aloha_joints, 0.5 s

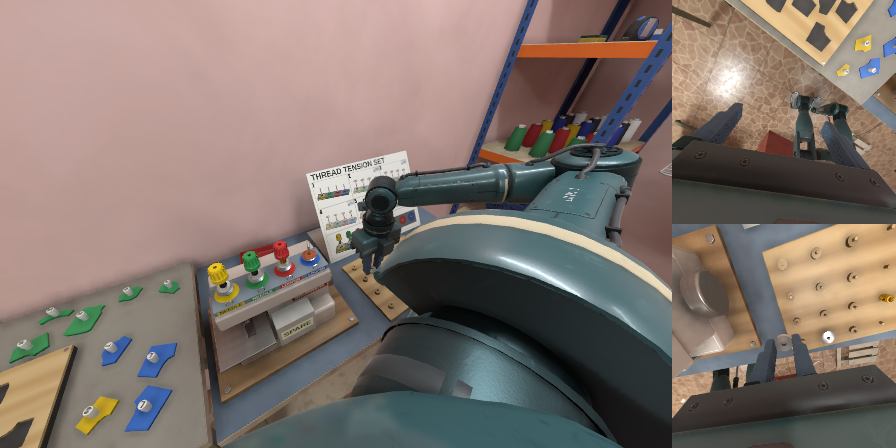R joints 73 106 -89 129 85 -76 44, 259 -429 906, -1 1 -100, -35 -94 -1, 23. L joints -6 114 25 123 120 -91 40, 323 330 1111, 0 0 -100, 0 -100 0, 110. Torso joints 396. Base. Head -51 37. Camera 84 -67 1338, 50 -62 -60, -78 -63 0
[-0.104, 1.991, 0.437, 2.146, 2.092, -1.593, 0.697, 1.00, 1.281, 1.846, -1.550, 2.255, 1.483, -1.324, 0.771, 0.21, 0.396, 0.000, 0.000, 0.000, -0.890, 0.647]

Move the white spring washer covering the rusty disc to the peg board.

[-0.104, 1.990, 0.436, 2.148, 2.090, -1.592, 0.698, 1.00, 1.184, 1.821, -1.755, 2.162, 1.333, -1.060, 0.745, 0.15, 0.397, 0.000, 0.000, 0.000, -0.888, 0.647]
